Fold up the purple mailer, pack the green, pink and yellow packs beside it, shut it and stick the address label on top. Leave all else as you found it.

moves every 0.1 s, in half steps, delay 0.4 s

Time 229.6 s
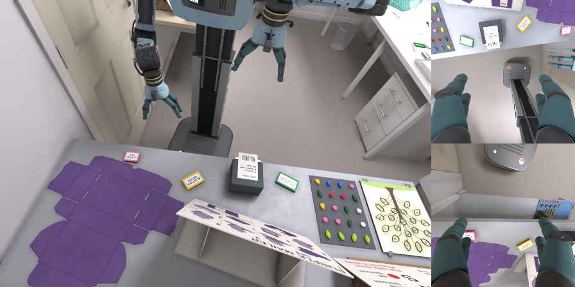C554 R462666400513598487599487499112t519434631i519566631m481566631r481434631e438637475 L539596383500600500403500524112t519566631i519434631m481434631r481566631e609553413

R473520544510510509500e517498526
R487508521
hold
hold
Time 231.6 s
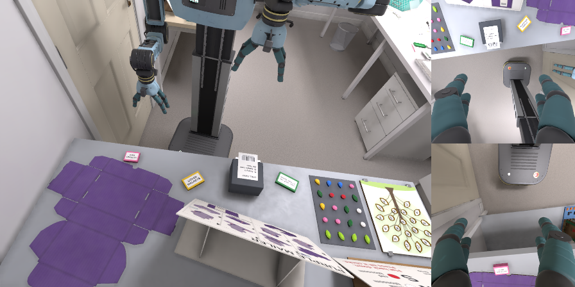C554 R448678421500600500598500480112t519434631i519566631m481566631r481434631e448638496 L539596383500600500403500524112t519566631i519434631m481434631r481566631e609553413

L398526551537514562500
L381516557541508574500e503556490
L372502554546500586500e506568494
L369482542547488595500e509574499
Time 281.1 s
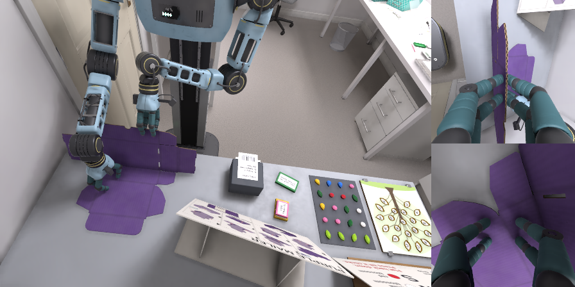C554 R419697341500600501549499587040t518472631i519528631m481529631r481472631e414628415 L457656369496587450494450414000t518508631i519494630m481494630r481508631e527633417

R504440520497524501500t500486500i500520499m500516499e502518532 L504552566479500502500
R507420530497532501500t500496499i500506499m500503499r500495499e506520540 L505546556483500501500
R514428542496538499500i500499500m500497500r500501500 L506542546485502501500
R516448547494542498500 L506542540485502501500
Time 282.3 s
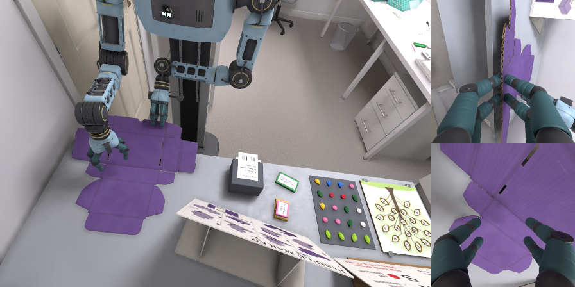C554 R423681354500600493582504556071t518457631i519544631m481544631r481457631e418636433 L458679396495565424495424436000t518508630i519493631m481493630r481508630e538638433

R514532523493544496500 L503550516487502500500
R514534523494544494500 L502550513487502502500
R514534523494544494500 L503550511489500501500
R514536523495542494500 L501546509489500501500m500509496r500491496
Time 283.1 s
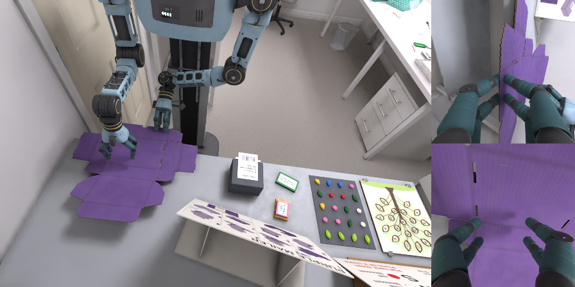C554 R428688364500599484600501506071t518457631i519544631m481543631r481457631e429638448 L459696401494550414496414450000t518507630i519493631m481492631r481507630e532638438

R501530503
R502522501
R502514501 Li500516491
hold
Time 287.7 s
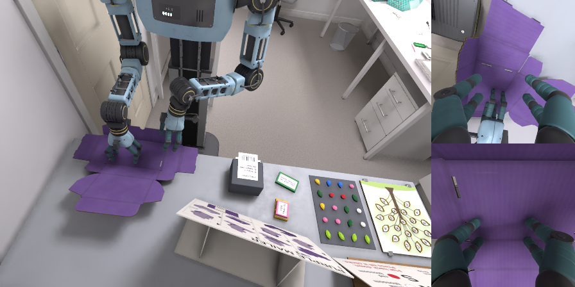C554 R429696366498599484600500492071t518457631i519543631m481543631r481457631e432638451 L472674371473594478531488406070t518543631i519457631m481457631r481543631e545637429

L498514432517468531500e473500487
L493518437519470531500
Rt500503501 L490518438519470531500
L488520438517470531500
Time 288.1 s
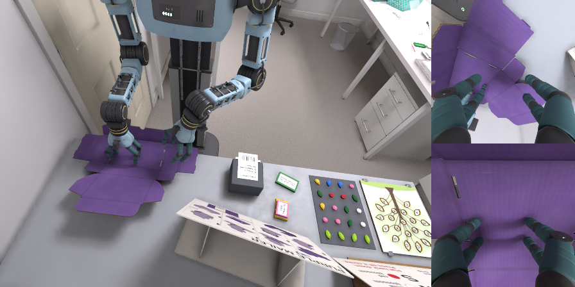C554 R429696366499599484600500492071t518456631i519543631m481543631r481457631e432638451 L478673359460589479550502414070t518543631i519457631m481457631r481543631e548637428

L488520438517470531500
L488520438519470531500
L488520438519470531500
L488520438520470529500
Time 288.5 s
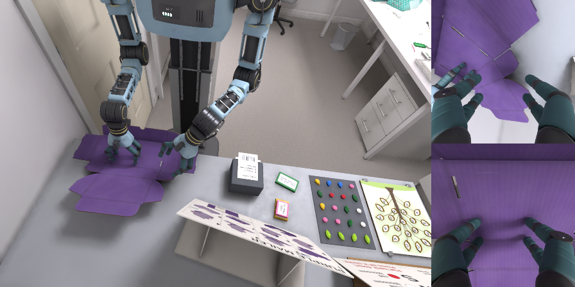C554 R429696366499599484600500492071t518457631i519543631m481543631r481457631e432638451 L477676347447583481563522425070t518543631i519457631m481457631r481543631e543637425

L489518442518472529500
L489516448517474526500
L491514457512478521500
L493512468510484516500
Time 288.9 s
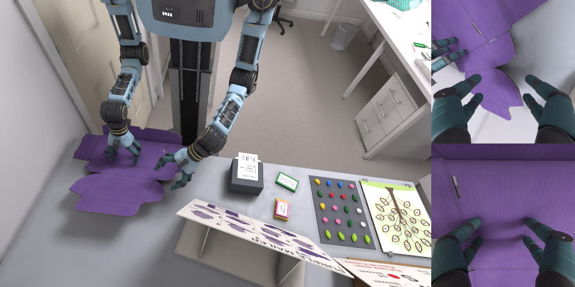C554 R429696366499599484600500492071t518457631i519543631m481543631r481457631e432638451 L475679336436574479568543441070t518543631i519457631m481457631r481543631e539635420

L495508482506490508500
Ri500495501
Rt501503500
L497500501
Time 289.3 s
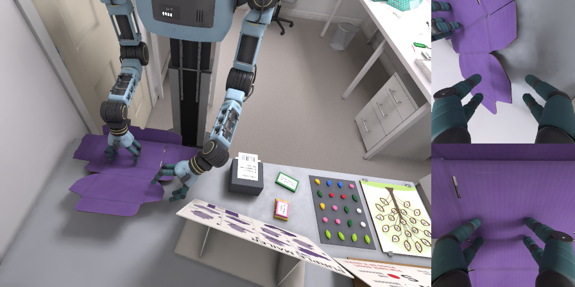C554 R429696366499599484600500492071t519457631i519543631m481543631r481457631e432638451 L473682327428566477568558456070t518543631i519457631m481457631r481543631e534632413

hold
hold
hold
hold
Rt500504501 L496500501
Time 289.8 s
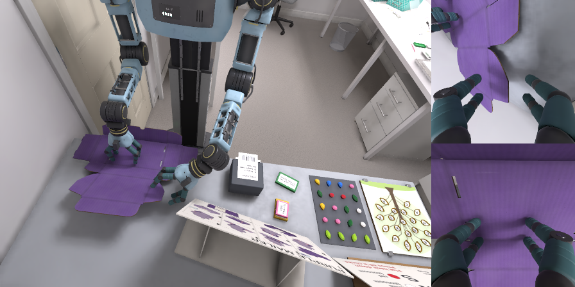C554 R429696366499599484600500492071t519457631i519543631m481543631r481457631e432638451 L473683326427564475568561459070t518543631i519457631m481457631r481543631e533631411

hold
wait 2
L490500499
L477500499502500501500
Ri500494501 L463500499
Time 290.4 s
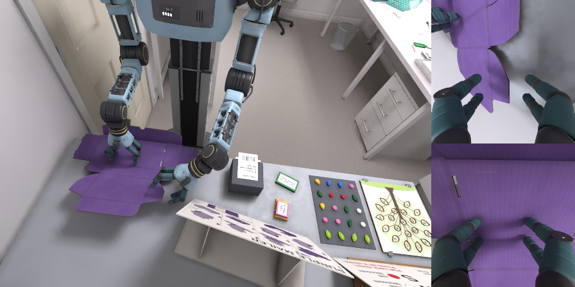C554 R429696366499599484600500493071t519457631i519544631m481543631r481457631e432638451 L473683326427564475568561459070t518543631i519457631m481457631r481543631e533631411

Rt500504500 L449498501502500501500
L444496505
Rt499504500 L444492512498502499500t500499500i500501500m500501500r500499500
R499514504494500500500 L464474526481516494500t500495500i500507500m500507500r500493500
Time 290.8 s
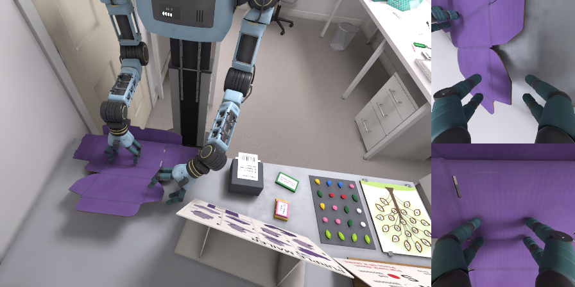C554 R429696366499599484600500492070t519457631i519543631m481543631r481457631e432638451 L471683325427564476568561459070t518543631i519457631m481457631r481543631e532631410

R501512504487500502500 L486456544464532488500t500493500i500511500m500511500r500489500e513524546
R501512504480500502500 L505452556450544484500t500491499i500514499m500515499r500485499
R501510504476502503500 L512456561447548483500i500510499m500510499r500490499
R501512504478502503500 L515466559447550483500t500492499i500509499m500509499r500491499
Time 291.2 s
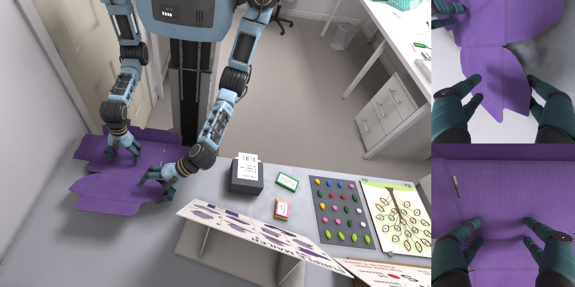C554 R429696366499599484600500492070t519457631i519544631m481543631r481457631e432638451 L462682326427564476567561458069t518543631i519457631m481457631r481543631e528629409

R499512502482502503500i500494501 L515470559449548484500t500494500
R499512502489500503500t501504501 L515474559452546485500t500498500i500501500m500501500r500499500
L515478559454542485500t500503501i500494501m500495501r500504501
L517482558458540487500t500506501i500491501m500491501r500508501
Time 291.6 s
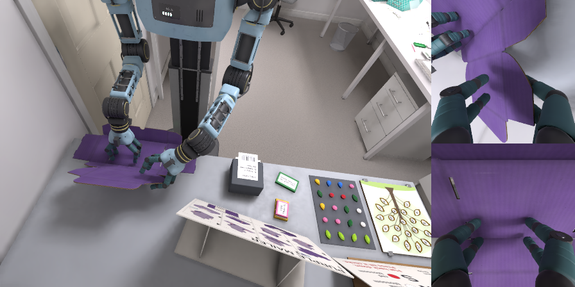C554 R429696367498596474600500491070t518457631i519543631m481543631r481457631e432638456 L462674335428565475559539429047t518534630i519470630m481470630r481531630e532634417

L517486560460536487500t500504501i500493501m500493501r500506501e548506540
L516490562464534488500r500505500
Rt501504500 L514494561466532489500t500499500i500499500m500499500r500501500
L513498557468530490500
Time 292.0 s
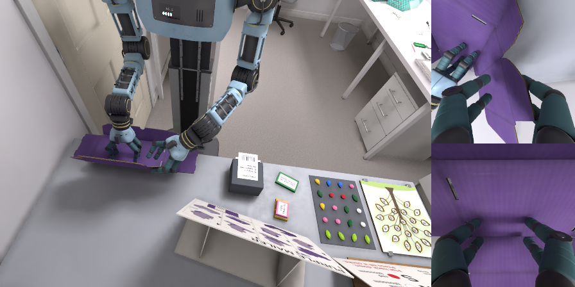C554 R429696367497595468600500491070t518457631i519543631m481543631r481457631e432638460 L465670346428565476540510409044t518532631i519471631m481471631r481530631e541637424

L511500552471526491500t500499500i500501500m500501500r500499500
L509502543479522493500t500496499i500507499m500507499r500493499
Rt501504500 L507504532485516495500t500493499i500512498m500512498r500488498
L502504507496504499500t500492499i500513498m500512498r500486498e504500508
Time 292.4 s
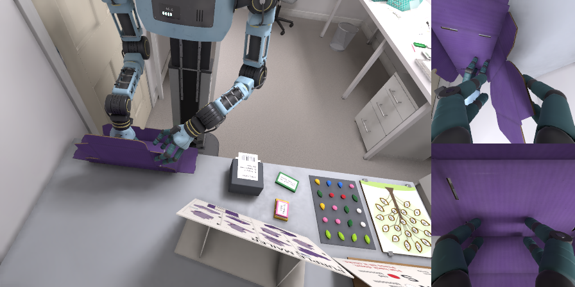C554 R429696367497595468600500491070t518457631i519543631m481543631r481457631e432637460 L468668356428565476521487403052t518535631i519466631m481466631r481536631e550637431

L497502484508494502500t500493500i500509499r500490499e485504495
R498514499t501504500 L491500462519484506500t500495500i500504500m500504500e468506481
L490498446527478508500
L492502439530472510500t500498500
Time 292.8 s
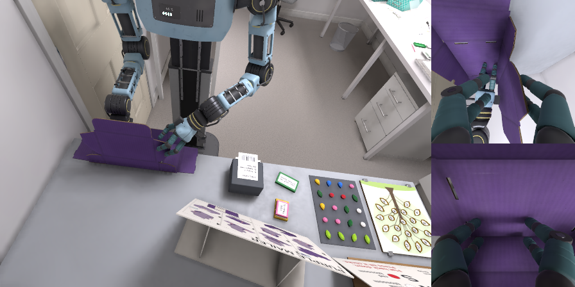C554 R429696367498595468600500492070t518457631i519543631m481543631r481457631e432637460 L470668363427565476508474404041t518530631i519473630m481473630r481531631e557637435

L495504437532470510500m500500501
L500508441532470510500i500499501m500499501r500500501
Rt501504501 L507510446533470508500
Ri500494500 L525516453530472499500
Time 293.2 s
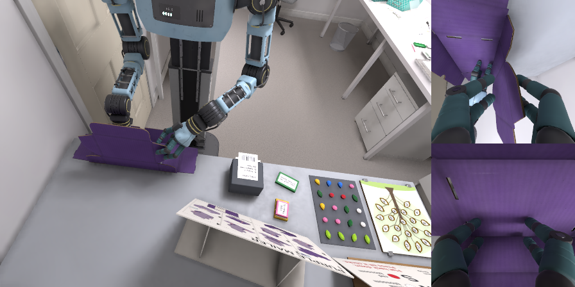C554 R429696367498595468600500492070t519457631i519543631m481543631r481457631e432638460 L469668357427564476518485403030t518525631i519479630m481479630r481525630e553637433

L543518463527472488500e488496479
L559520473526474479500
L565524481526476472500t500505500i500493500m500493500r500505500
L567526481524476470500t500509500i500489500m500489500r500510500
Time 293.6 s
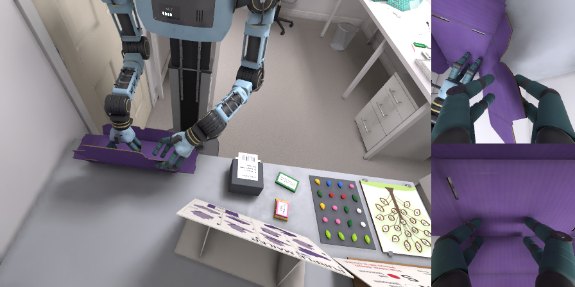C554 R429696367498595468600500492070t519457631i519543631m481543631r481457631e432638460 L469669347427565477535505406030t518525631i519478631m481478631r481525631e547637427

L563530480525478468500r500508500
L548536480524480466500
R498514499i500494501 L533542477520484462500
Rt501504500 L520546477518486464500
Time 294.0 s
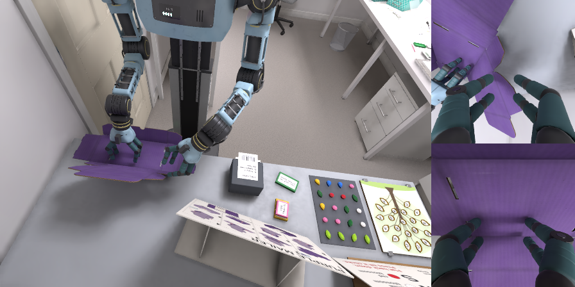C554 R429696367497595468600501492070t519457631i519543631m481543631r481457631e432638460 L479673342439576478549514414035t518526631i519475631m481475631r481527631e546636423

L513544479515488465500
L510536482514492471500
L506526487509494478500
L502514492504496487500
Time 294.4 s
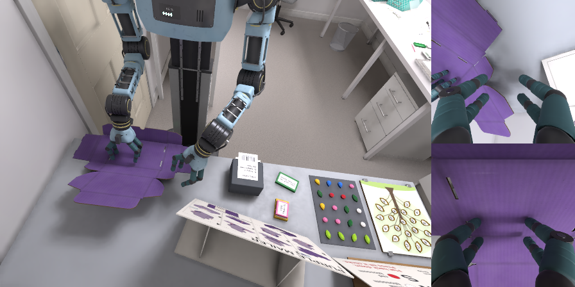C554 R429696367497595468600501492070t519457631i519543631m481543631r481457631e432638460 L488680339458589483562514423049t518533631i519467631m481467631r481533631e546634418

L501506496
hold
Ri500494502
hold
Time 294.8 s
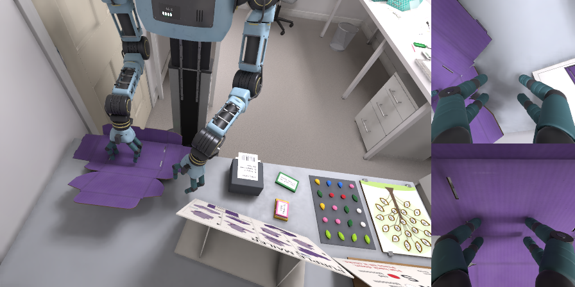C554 R429696367497595468600500492070t519457631i519543631m481543631r481457631e432638460 L490686336473596488567510427050t518533631i519467631m481467631r481533631e541631410

hold
hold
Rt500503501
L499502497
Ri500495501
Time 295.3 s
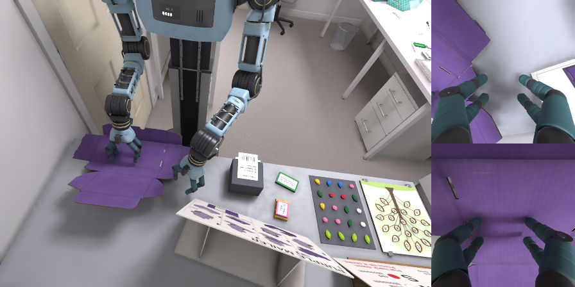C554 R429696367497595468600500492070t519457631i519543631m481543631r481457631e432638460 L490686336475596488568509427049t518533631i519467631m481467631r481533631e541631409

hold
Ri500495500
Rt500503500
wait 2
Le508498496
Le529490482
Le548480467
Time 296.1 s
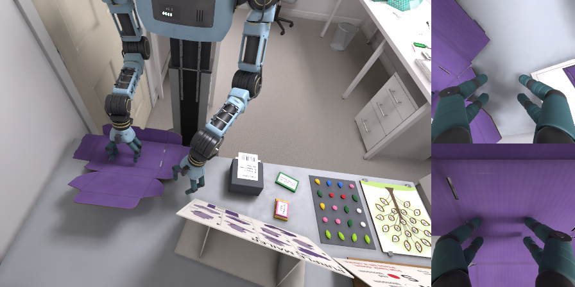C554 R429695367497595468600500491070t518457631i519543631m481543631r481457631e432638460 L490687336475596488568509427049t518533631i519467631m481467631r481533631e541631409

Le560470458
Ri500496501 Le559464454
L500504500e548460454
L494516500505500497500e518468462
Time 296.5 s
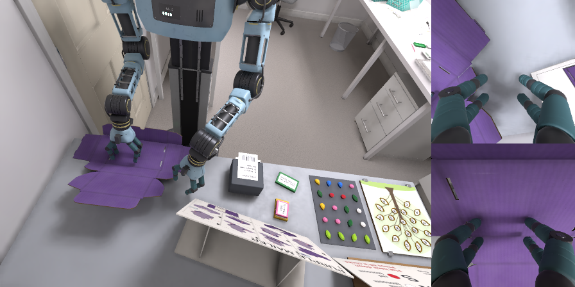C554 R429696367497595468600500491070t518457631i519543631m481543631r481457631e432638460 L490687336475596488568508427050t518533631i519467631m481467631r481533631e542630408

L488530498509500492500
Rt501504500 L478546497512498489500
L471552499515498486500
L472546504512496487500
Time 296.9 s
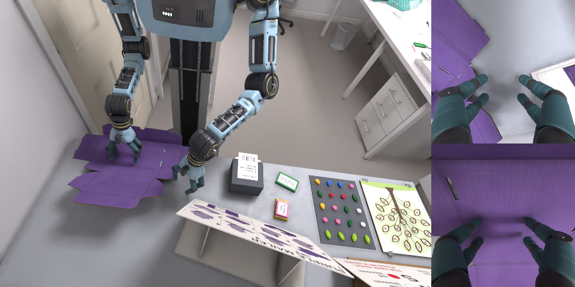C554 R429696367497595468600500491070t518457631i519543631m481543631r481457631e432638460 L490687336475596487568508427050t518533631i519467631m481467631r481533631e552625401

L477530512510496488500
L484508524505492491500
L488498536504490495500t500498501
L492490544503484497500m500498501
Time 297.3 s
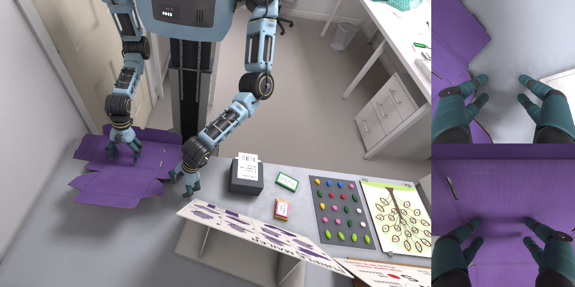C554 R429696367497595468600500491070t519457631i519543631m481543631r481457631e432637460 L487695336482598495569509429050t518533631i519467631m481467631r481533631e545622396

Rt501503501 L495482549504480495500m500492502
Rt500503501 L494478551504474495500m500488502
L492478550504468493500m500485503
L486480550505462491500i500496501m500482503
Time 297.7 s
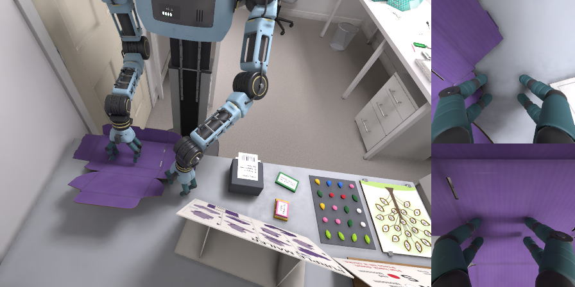C554 R429696367497595469600500492070t519457631i519543631m481543631r481457631e432637460 L484696339487599497573508433050t518533631i519467631m481475629r481533631e540621395

Rt500505500i500498501 L480480548505458491500m500480503
L470480547503456490500i500496501m500478503
Ri500499501 L463482543503456490500i500494501m500476502
Rt500505500i500500501 L454486540501458490500m500474502
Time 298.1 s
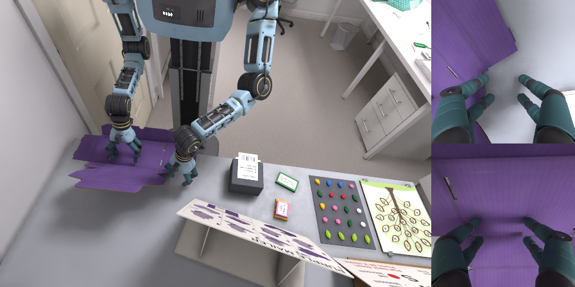C554 R429696367497595469600500492070t519456631i519541631m481543631r481457631e432637460 L485691346489599497584507446047t518533631i519469630m481478629r481533631e545624399

Ri500502501 L447490534501462490500i500493501m500476500e461504504
Ri500502501 L445494533501468492500i500499500m500485499e458500501
L442496530500476494500i500501500m500494499
Rt500502501i500501501 L441504521501484496500i500502500m500499500
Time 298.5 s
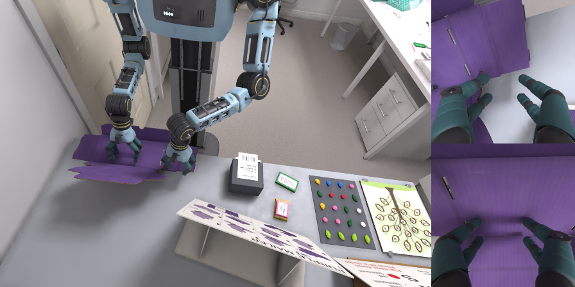C554 R429696367497595468600500491066t519457631i519540631m481543631r481457631e432637460 L481687353494600496595505470048t518533631i519469631m481469631r481533631e544627402

Rt500501501 L439512506m500503500
Ri500502501 L442522490500496500500m500506500
Rt501500501 L448528479m500507500
Ri500503501 L460528475m500507500
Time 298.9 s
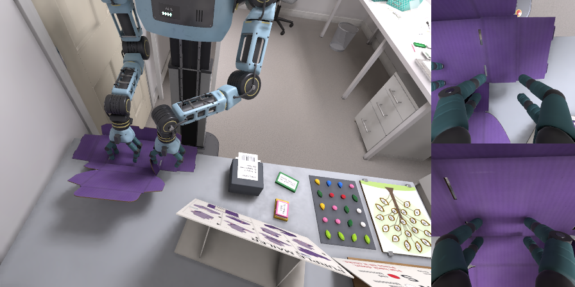C554 R429696367497595468600500491066t518459631i519542631m481543631r481457631e432638460 L472686359499600496599500488051t518533631i519465631m481453631r481533631e537627403

L471524478m500507500
Rt500499500 L484516484m500506500
Ri500504501 L493504496m500506499
L494474519
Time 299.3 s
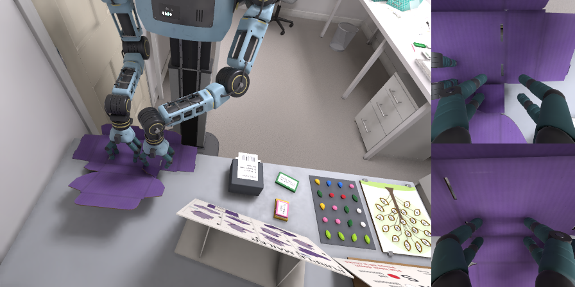C554 R429695367497595468600500491066t519459631i519541631m481543631r481457631e432638460 L462690358500600497600499491050t518533631i519466632m481460631r481533631e526624402

Rt500498500i500505501 L495448541m500503499
L494440546m500502500
L496452539i500501500r500499500
Rt500498500i500506500 L500476519t500496499i500507499m500506500r500494499
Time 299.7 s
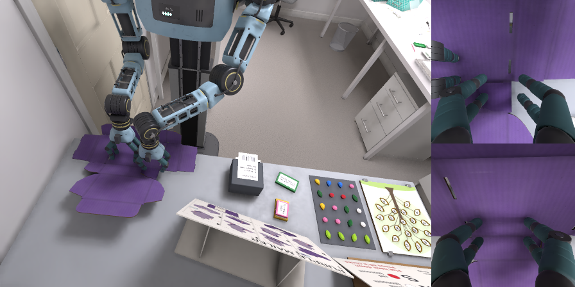C554 R429695367497595468600500491066t519459631i519541631m481543631r481457631e432638460 L459692356500600496600500491050t518533631i519466632m481466631r481533631e520621401

Rt500497500 L507496504503500499500t500495500i500505500m500504501r500495500
Ri500507500 L511508493t500498500i500502500m500500501r500499500
L512510489503500499500t500496499i500506499m500506499r500494499
Ri500508500 L511510487t500496500i500504500m500503500r500496500
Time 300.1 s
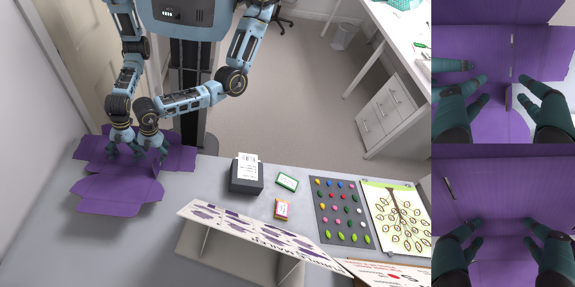C554 R429695367498595468600500491066t519458631i519541631m481543631r481457631e432638460 L458683363499600496600500491050t518533631i519467632m481469631r481533631e524625403

Rt501496501 L512512487502500501500i500506499m500506499r500495500
L512512487502500501500t500497500i500504500m500504500
Ri500509500 L512512489t500496500i500505500m500504500r500496500
Rt500495500 L510510488503500499500t500496500m500504500r500496500
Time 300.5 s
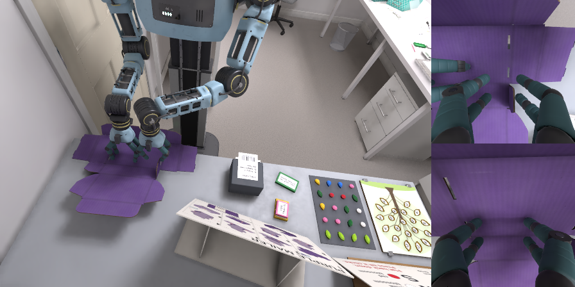C554 R429696367497595468600500491067t518458631i519541631m481543631r481457631e432638460 L460683362500600497600500491039t518528631i519472631m481473631r481528631e525625403

L510512488503500499500t500496500i500504500m500504500r500496500
L510510488t500496500i500504500m500504500r500496500
Ri500508500 L509510490502500501500t500496500i500504500m500504500r500496500
Rt500495500 L509508492t500496500i500504500r500496500
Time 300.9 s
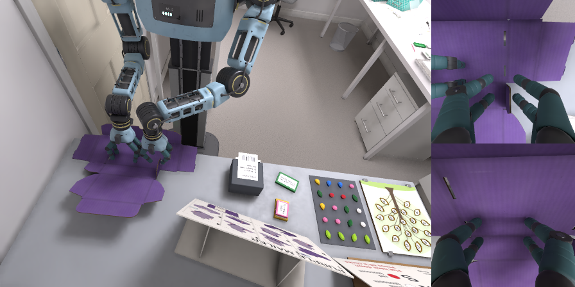C554 R429695367497595468600501491068t519458631i519542631m481543631r481457631e432637460 L462685360500600498600500491029t518523631i519478631m481478631r481524631e526625402

L506506494t501500500i500501500m500501500r500499500
Lt500496499i500506498m500506498r500494498
Rt500495500 Lt500499500i500501500m500501500r500498500
Lt500496499i500505499m500505499r500495499
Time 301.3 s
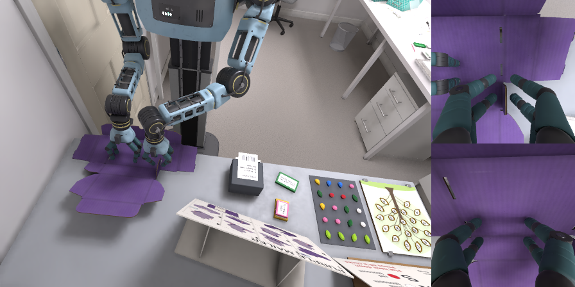C554 R429696367497595468600500491069t519458631i519543631m481543631r481457631e432637460 L464687358500600499600500491020t518518631i519482631m481482631r481519631e526624402

Lt500497501i500502501m500502501r500499501
Rt500495500i500509500 Lt500497501i500503501r500498501
Lt500497501i500503501m500502501r500498501
Lt500495501i500504501m500503501r500497501
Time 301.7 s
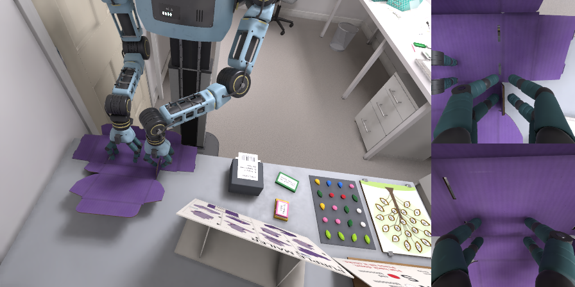C554 R429696367497595468600500491069t519457631i519543631m481543631r481457631e432637460 L465687358500600500600500491014t518516630i519485630m481486630r481515630e527624401

Lt500495500i500505500m500504500r500496500
Lt500494500i500505500m500505500r500495500
Lt500495500i500506500m500505500r500495500
Lt500496500m500505500r500495500
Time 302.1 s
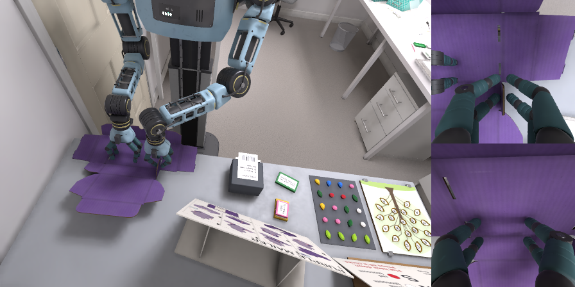C554 R429696367497595468600500491070t518457631i519543631m481543631r481457631e432638460 L465687358500600499600500491008t519512631i519488631m481488631r481513631e527624401

Lt500498499i500502499m500502499r500498499
Lt500496498i500505497m500505498r500495498
hold
hold
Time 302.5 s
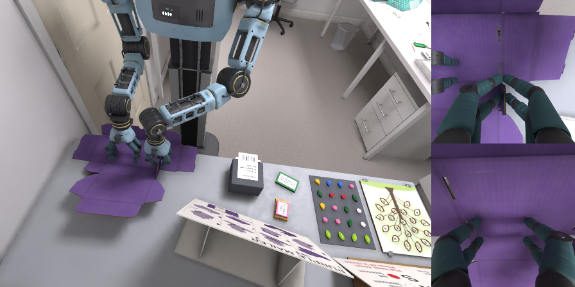C554 R429696367497595468600500491070t518457631i519543631m481543631r481457631e432638460 L464687358500600499600500491000t519507632i519493632m481492631r481509631e527624401

L501502504496500501500m500504498
Ri500509500 L502506513487500500500r500496498
L503510524479500502500
L502512532470500501500
L503518537468500502500t500497498
L502522539465500504500
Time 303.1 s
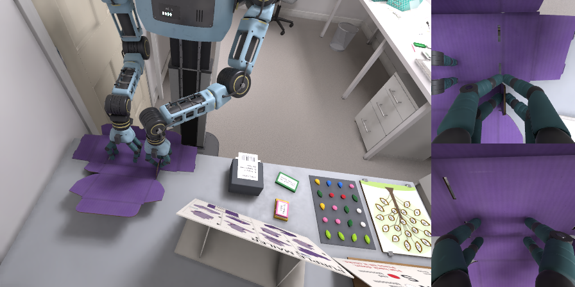C554 R429696367497595468600500491070t518457631i519543631m481543631r481457631e432638460 L465687358500600498600500491000t519506631i519493631m481493631r481509631e527624402

L503528537463500503500i500504498
L502530532463500503500
Ri500510500 L502532526470500503500t500498499
L500532519478500503500
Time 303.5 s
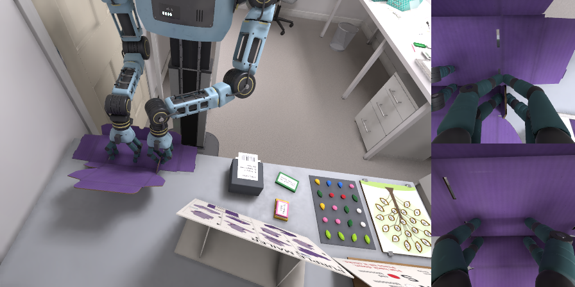C554 R429696367497595468600500491070t518457631i519543631m481543631r481457631e432637460 L465689363499598481600500491000t519506631i519493631m481493631r481509631e533629407

Rt501496500 L501528511
L500524506494502500500
Lt500495498i500507497m500507497r500493497
Lt500491496i500513493m500514493r500486493
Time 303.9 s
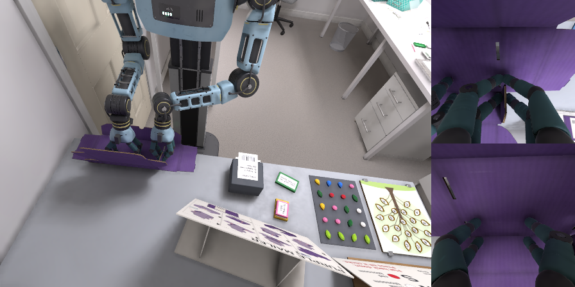C554 R429696367497595468600500491070t518457631i519543631m481543631r481457631e432638460 L465693367497592461600500491000t519506631i519493631m481493631r481509631e538633413

Rt500497500i500509500 Lt500487494i500518490m500518490r500481490
Li500518491
hold
Rt500498501
